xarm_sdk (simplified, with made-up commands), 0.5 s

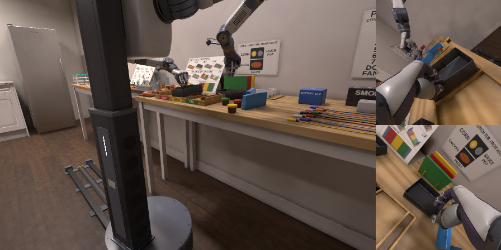R 499 -219 1012, 0 0 -100, 100 1 0, 21, tips 15 29 125, 24 65 125, 6 64 125, -10 40 66, -21 40 59. L 476 90 936, -3 -37 -93, 26 89 -37, 0, tips 15 -42 123, 22 -54 125, 6 -53 125, -10 -43 56, -22 -42 50. Base. Camera -541 -670 1069, 77 56 -30, 58 -82 -4
right.set_servo_cartesian([498.5, -218.8, 1012.1, 179.8, 0.2, 90.6])
right.set_gripper_position(182)
right.move_thumb(15.0, 28.9, 124.5)
right.move_index(23.8, 64.8, 125.4)
right.move_middle(6.0, 64.2, 125.0)
right.move_ring(-10.2, 40.2, 66.2)
right.move_little(-21.1, 39.5, 59.2)
left.set_servo_cartesian([476.3, 90.2, 935.5, -158.5, 4.0, 165.1])
left.set_gripper_position(0)
left.move_thumb(15.5, -42.4, 123.1)
left.move_index(22.4, -53.8, 125.4)
left.move_middle(6.3, -52.9, 124.9)
left.move_ring(-9.8, -43.2, 55.7)
left.move_little(-22.0, -41.9, 50.5)
base.move(0.0, 0.0, 0.0)

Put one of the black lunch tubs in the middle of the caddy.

right.set_servo_cartesian([498.2, -218.6, 1012.4, 179.8, 0.2, 90.6])
right.move_thumb(15.1, 28.9, 124.5)
right.move_index(23.8, 64.5, 125.0)
right.move_middle(6.8, 64.1, 125.6)
right.move_ring(-10.3, 40.3, 66.2)
right.move_little(-20.8, 39.6, 59.1)
left.set_servo_cartesian([479.4, 85.6, 920.2, -162.3, -0.4, 165.0])
left.move_thumb(23.2, -85.5, 93.0)
left.move_index(17.5, -28.8, 111.4)
left.move_middle(4.3, -30.4, 110.6)
left.move_ring(-9.9, -42.5, 56.0)
left.move_little(-21.3, -41.1, 50.9)
base.move(0.0, 0.1, 0.0)
